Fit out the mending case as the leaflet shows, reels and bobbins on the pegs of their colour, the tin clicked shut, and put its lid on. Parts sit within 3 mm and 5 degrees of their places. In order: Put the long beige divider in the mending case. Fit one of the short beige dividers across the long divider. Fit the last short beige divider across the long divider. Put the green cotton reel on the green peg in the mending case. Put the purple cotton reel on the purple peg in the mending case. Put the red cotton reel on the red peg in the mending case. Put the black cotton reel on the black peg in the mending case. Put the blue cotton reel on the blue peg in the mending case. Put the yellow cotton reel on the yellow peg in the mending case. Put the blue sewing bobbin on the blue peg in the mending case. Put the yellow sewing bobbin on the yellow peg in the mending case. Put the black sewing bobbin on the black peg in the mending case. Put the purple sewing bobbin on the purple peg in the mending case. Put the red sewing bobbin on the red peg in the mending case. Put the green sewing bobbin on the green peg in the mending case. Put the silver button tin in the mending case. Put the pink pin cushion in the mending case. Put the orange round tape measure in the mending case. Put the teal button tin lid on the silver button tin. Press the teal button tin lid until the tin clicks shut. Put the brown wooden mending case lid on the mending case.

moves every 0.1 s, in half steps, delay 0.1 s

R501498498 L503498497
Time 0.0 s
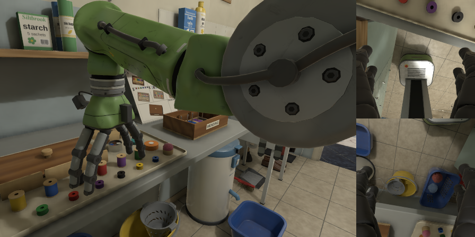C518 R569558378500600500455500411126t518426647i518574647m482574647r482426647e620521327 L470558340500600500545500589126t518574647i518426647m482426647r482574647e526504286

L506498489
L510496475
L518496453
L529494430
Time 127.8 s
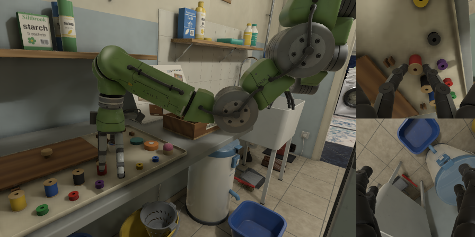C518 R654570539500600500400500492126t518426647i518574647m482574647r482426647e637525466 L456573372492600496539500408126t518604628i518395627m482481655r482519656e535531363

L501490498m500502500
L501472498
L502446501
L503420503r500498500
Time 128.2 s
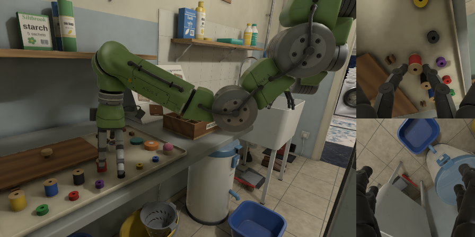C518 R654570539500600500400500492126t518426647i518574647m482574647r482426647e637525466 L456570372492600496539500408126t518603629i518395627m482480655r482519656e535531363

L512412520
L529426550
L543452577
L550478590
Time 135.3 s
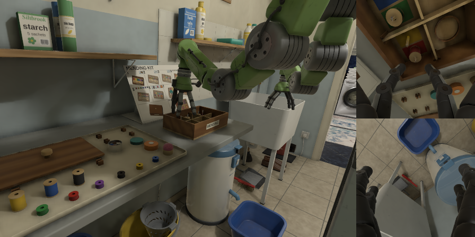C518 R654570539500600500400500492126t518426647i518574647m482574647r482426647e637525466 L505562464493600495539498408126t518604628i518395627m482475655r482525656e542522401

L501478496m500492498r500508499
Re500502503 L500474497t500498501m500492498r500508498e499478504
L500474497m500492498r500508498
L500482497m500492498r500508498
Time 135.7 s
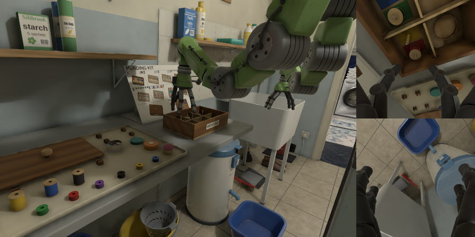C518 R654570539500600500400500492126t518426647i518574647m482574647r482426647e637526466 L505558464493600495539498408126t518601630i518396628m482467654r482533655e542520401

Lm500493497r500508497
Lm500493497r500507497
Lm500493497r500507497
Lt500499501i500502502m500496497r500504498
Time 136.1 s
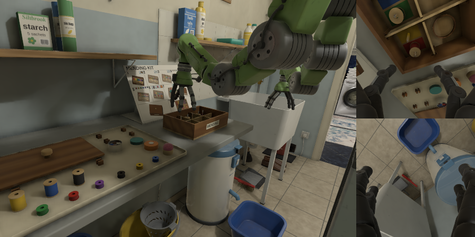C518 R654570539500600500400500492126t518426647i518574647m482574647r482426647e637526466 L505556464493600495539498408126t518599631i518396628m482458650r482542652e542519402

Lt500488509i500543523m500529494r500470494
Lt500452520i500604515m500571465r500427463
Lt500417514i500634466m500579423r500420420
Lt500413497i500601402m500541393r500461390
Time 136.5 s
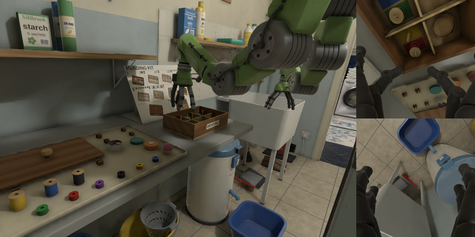C518 R654570539500600500400500492126t518426647i518574647m482574647r482426647e637526466 L505556464493600495539498408126t518583642i518438651m482486643r482513644e542519402

Li500522378m500511383r500491381
Lt500468487i500481404m500511387r500493385
Lt500473489i500475426m500510393
Lm500513400r500489399
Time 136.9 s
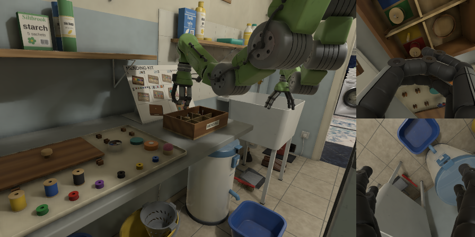C518 R654570539500600500400500492126t518426647i518574647m482574647r482426647e637526466 L505556464493600495539498408000t518514644i518529594m482493622r482505622e542519402

Lt500489496i500488432m500519415r500482412
Lt500484497i500502440m500513453r500473421
Lt500471496i500516479m500523503r500469449
Lt500459491i500519525m500530550r500479496
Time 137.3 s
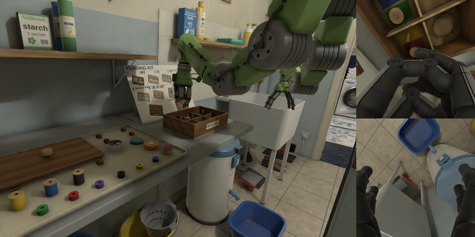C518 R654570539500600500400500492126t518426647i518574647m482574647r482426647e637526466 L505556464493600495539498408000t518506641i518523584m482514550r482488605e542519402

Lt500456484i500488564m500492597r500510539
Lt500461482i500476568m500480601r500541550
Lt500459478m500476594r500539536
Lt500465477i500481569m500473573r500516511
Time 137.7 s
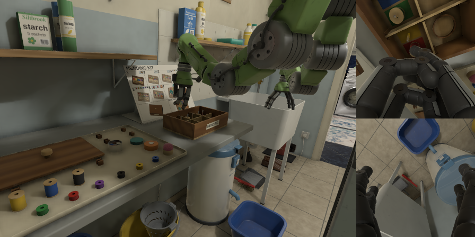C518 R654570539500600500400500492126t518426647i518574647m482574647r482426647e637526466 L505556464493600495539498408000t518494649i518511586m482519581r482499644e542519402

Lt500472481i500481570m500470531r500491500
Lt500486492i500493566m500488506r500495500
Lt500520507i500509542m500495503r500498500
Lt500533509i500504516m500499501r500499500
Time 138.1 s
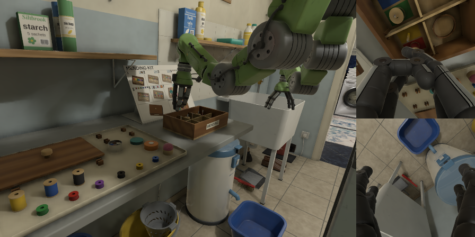C518 R654570539500600500400500492126t518426647i518574647m482574647r482426647e637526466 L505556464493600495539498408000t518487645i518509585m482490654r482516655e542519402

Lt500533506i500498510m500502500
Lt500532501i500494512r500498500
Lt500532499i500493512m500502500
Lt500531496i500493511
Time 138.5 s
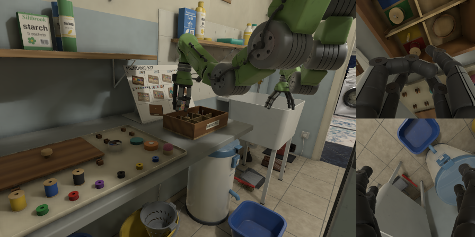C518 R654570539500600500400500492126t518426647i518574647m482574647r482426647e637526466 L505556464493600495539498408001t518529655i518512600m482489655r482515656e542519402

Lt500531493i500491511r500499500
Lt500530490i500490510m500501500r500499500
Lt500529488i500490510
Lt500527485i500489509m500501500r500499500
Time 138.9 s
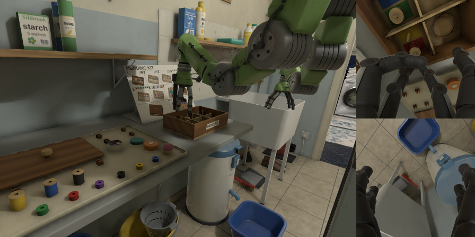C518 R654570539500600500400500492126t518426647i518574647m482574647r482426647e637526466 L505556464493600495539498408051t518570648i518503616m482490655r482514656e542519402

Lt500520488i500488508r500499500
Lt500514490i500487508
Re502510504 L499498494t500508494i500492504
L489498478t500506494i500492504
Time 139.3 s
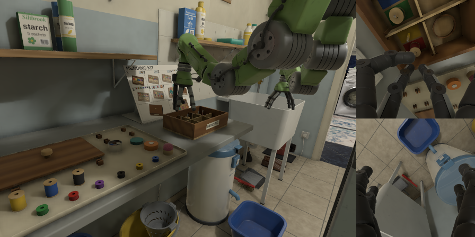C518 R654570539500600500400500492126t518426647i518574647m482574647r482426647e637526466 L505556464493600495539498408094t518599632i518489627m482491655r482513656e542519402

L477500458i500492504
L461498431501500496500t500502498i500492503
L449500408501502496500i500492503
L440500396501502496500i500494503
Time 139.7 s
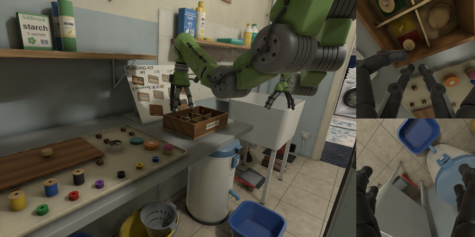C518 R654570539500600500400500492126t518426647i518574647m482574647r482426647e637527467 L501556457494600495539498408109t518605627i518480632m482491655r482513656e541520396

L438502392501502496500t500501500
L438502392501502496500i500497502
L439502395501504496500i500497502
L439502395501504496500i500497502
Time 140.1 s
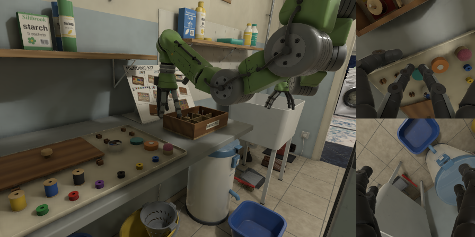C518 R654569539500600500400500492126t518426647i518574647m482574647r482426647e637527467 L489557435497600497537498407116t518605627i518474635m482491655r482513656e539522384

L437502394501502496500i500497502
L438502392501502496500t500500501i500497502
L438500392501502496500t500499501i500497502
L438500392501502496500t501500500i500497502
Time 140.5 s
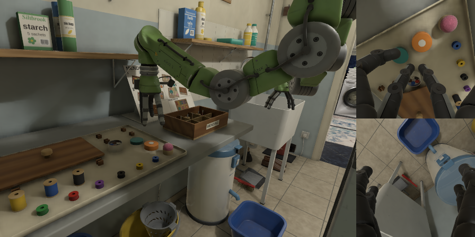C518 R654570539500600500400500492126t518426647i518574647m482574647r482426647e637527467 L476557414501600499535499406119t518605626i518470638m482491655r482513656e537521375

L437502394501502496500t501500500i500497502
L439502395501502496500t500501499
L439500395501502498500i500497502
L440500394501502498500
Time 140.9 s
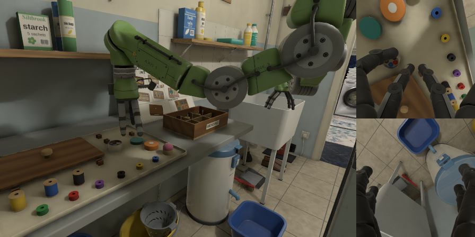C518 R654570539500600500400500492126t518426647i518574647m482574647r482426647e637527467 L464557392505600501533499406123t519605626i518467640m482491655r482513656e530519369

L440502394501502496500i500497502
L440508396501502496500i500497502
L444518405501502498500i500497502
L457524426i500497502
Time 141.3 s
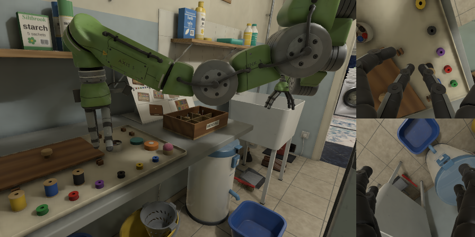C518 R654570539500600500400500492126t518426647i518574647m482574647r482426647e637527467 L451558370508600502532500405126t518606626i518463642m482491655r482513656e521516362

L473524451i500497501
L488516477i500497501
L498504493i500496501
L501498498499500502500
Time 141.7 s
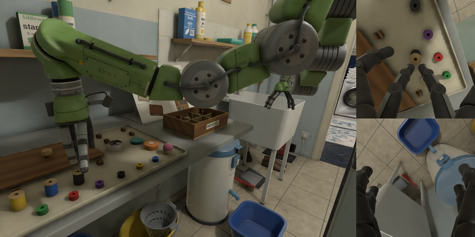C518 R654569539500600500400500492126t518426647i518574647m482574647r482426647e637527467 L445563359508600503531500405126t518606626i518459644m482491655r482513656e515516358

Li500497501
Li500495501
hold
Li500496501
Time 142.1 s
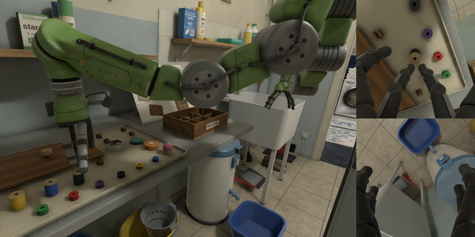C518 R654570539500600500400500492126t518426647i518574647m482574647r482426647e637527467 L445563359508600502531500405126t518606626i518455645m482491655r482513656e515516358

Li500496501
hold
Li500496501
Li500496501
hold
Li500496500
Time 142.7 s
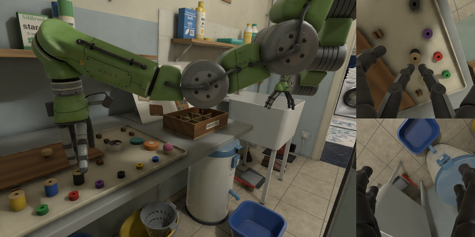C518 R654569539500600500400500492126t518426647i518574647m482574647r482426647e637527467 L445563359508600502531500405126t518606626i518446647m482491655r482513656e515516358

Li500496500
hold
Li500497500
Li500497500
hold
Li500497500
L503500500i500497500
hold
Li500497500
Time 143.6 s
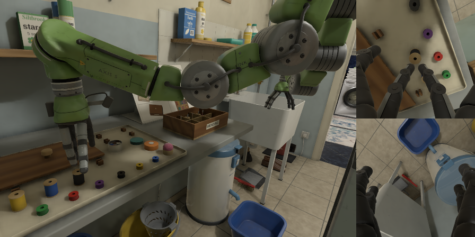C518 R654569539500600500400500492126t518426647i518574647m482574647r482426647e637527467 L445563359508600502531500405126t518606626i518439648m482491655r482513656e515516358

Li500497500
Li500497500
Li500497500
Li500494499
Li500489496
Li500489496
Li500489496
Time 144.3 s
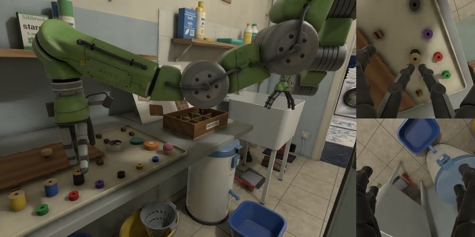C518 R654569539500600500400500492126t518426647i518574647m482574647r482426647e637527467 L445563359508600502531500405126t518606626i518430646m482491655r482513656e515517358

Li500489495
Li500490495
Li500490494
Li500490494
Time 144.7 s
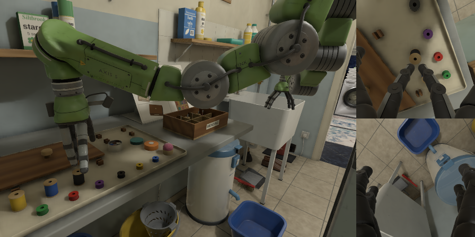C518 R654569539500600500400500492126t518426647i518574647m482574647r482426647e637527467 L445563359508600502531500405126t518606626i518416641m482491655r482513656e515517358

Li500492495
Li500494496
Lt500500501i500496497
Li500497498
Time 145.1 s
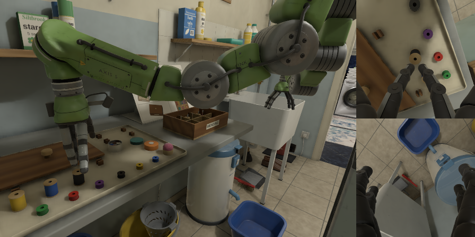C518 R654569539500600500400500492126t518426647i518574647m482574647r482426647e637527467 L445563359508600502531500405126t518605626i518406634m482491655r482513656e515517358

Lt500499501
Lt500499501i500498499
Li500498499
hold
Li500498499
Li500498498
Li500497498
hold
hold
Li500498499
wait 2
